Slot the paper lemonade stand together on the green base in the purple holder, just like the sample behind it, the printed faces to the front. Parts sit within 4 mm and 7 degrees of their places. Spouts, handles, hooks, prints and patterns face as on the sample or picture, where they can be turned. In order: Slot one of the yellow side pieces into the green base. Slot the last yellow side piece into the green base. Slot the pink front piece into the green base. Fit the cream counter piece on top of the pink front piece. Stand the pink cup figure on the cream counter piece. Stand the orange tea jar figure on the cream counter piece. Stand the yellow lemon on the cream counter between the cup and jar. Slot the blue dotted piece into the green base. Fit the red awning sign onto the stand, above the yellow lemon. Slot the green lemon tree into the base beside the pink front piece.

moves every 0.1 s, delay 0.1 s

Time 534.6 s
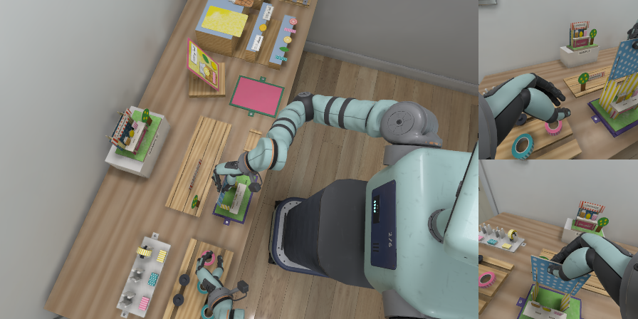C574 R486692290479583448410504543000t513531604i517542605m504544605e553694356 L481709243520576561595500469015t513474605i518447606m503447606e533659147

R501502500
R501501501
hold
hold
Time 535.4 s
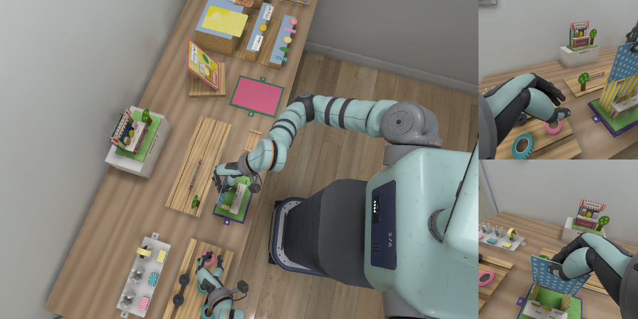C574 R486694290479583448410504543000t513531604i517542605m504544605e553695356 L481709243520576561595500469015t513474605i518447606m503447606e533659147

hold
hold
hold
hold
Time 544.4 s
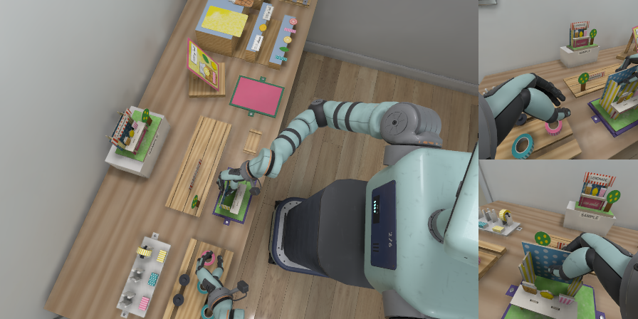C574 R487720292477581446410503543000t512531604i517542605m504545605e568706357 L481709243520576561595500469015t513474605i518447606m503447606e533659147

hold
R501499500501500500500
R501500500502500499500
R501500500503500499500
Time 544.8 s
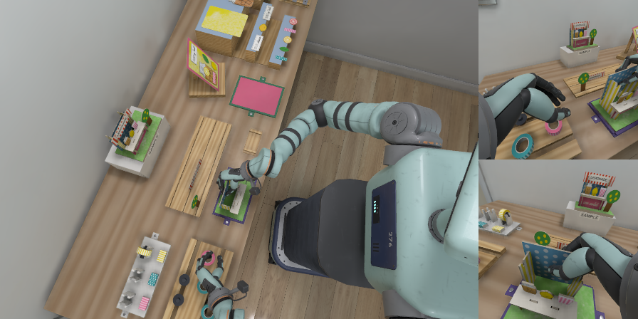C574 R487720292477582447410503543000t512531604i517542605m504545605e568706357 L481709243520576561595500469015t513474605i518447606m503447606e533659147

R501500500504500499500
R501500500504500499500
R501500499504500499500
R501500499504500499500e493497499
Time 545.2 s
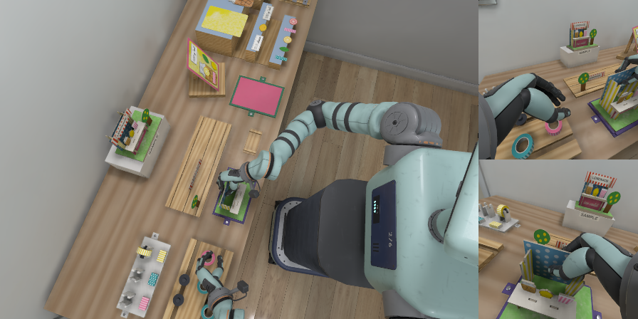C574 R487721292478584451410502544000t512531604i517542605m504545605e567706356 L481709243520576561595500469015t513474605i518447606m503447606e533659147

R501500500504500499500
R501501501504500499500
R501500500504500499500
R501500500504500499500
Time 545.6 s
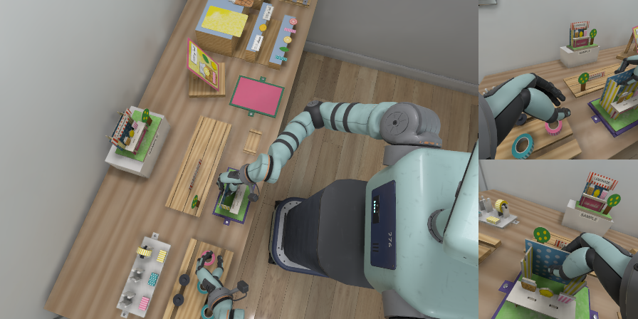C574 R487722292480588457410501544000t512531604i517542605m504545605e564705355 L481709243520576561595500469015t513474605i518447606m503447606e533659147

R501501500504501499500
R501501500504501499500
R501500500504500499500
R501501500503500499500
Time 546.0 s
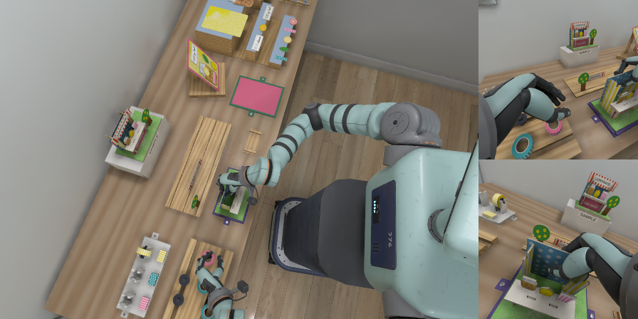C574 R487722292481591462410500545000t512531604i517542606m504545605e563705353 L481709243520576561595500469015t513474605i518447606m503447606e533659147

R501501500503500499500
R501501500504500499500
R501501500504500498500
R501500500504500498500
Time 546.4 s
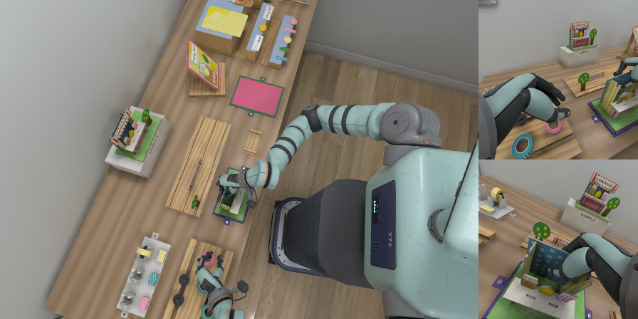C574 R487724292483593467410499544000t512531604i517543606m504545605e562705352 L481709243520576561595500469015t513474605i518447606m503447606e533659147

R501500500504500499500
R501502500504500499500
R501502500504500499500
R501502500504500499500
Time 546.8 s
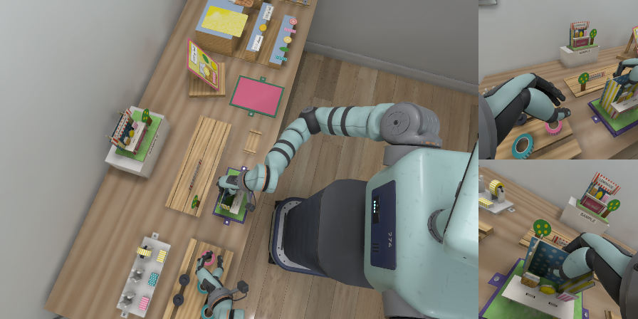C574 R487724292485595472410498544000t512531604i517543606m504545605e560705350 L481709243520576561595500469015t513474605i518447606m503447606e533659147

R501502500504500499500
R500502500503500499500
R500503500502501499500
R501502500
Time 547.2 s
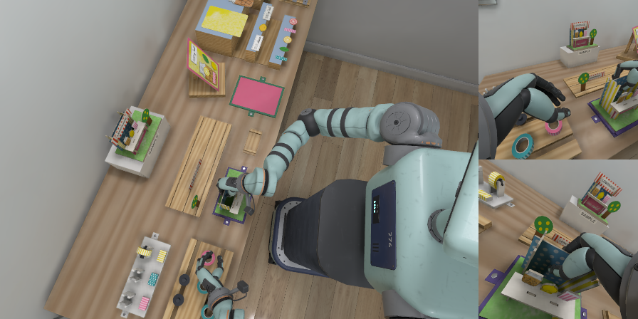C574 R487726292487597478410497544000t512532604i517543606m504545605e559705348 L481709243520576561595500469015t513474605i518447606m503447606e533659147

R501501501
R501500501
hold
hold
